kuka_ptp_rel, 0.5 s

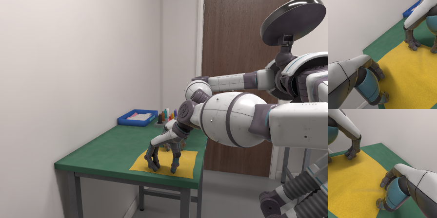R joints 114 18 -94 117 43 -88 91, 616 154 21, 0 1 -100, 98 17 0, 39, tips 21 30 154, 30 89 155, 6 88 154. L joints 107 83 -87 128 -125 53 -134, 616 357 21, 0 0 -100, -99 17 0, 46, tips 21 -22 154, 30 -88 155, 6 -89 154. Torso joints 371. Base. Camera 428 1098 413, 24 -95 -21, -97 -25 0

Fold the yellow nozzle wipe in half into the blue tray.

R: PTP_REL {A1 0.00, A2 -0.03, A3 0.00, A4 0.04, A5 -0.01, A6 -0.05, A7 0.04}
R: GRIP(25.4)
R: SET_thumb({thumb_x 0.1, thumb_y 5.6, thumb_z 0.0})
R: SET_index({index_x 0.1, index_y 1.5, index_z -0.5})
R: SET_middle({middle_x 0.0, middle_y -7.1, middle_z 0.1})
L: GRIP(37.1)
L: SET_index({index_x 0.1, index_y 6.5, index_z 0.4})
L: SET_middle({middle_x 0.0, middle_y 6.5, middle_z 0.2})
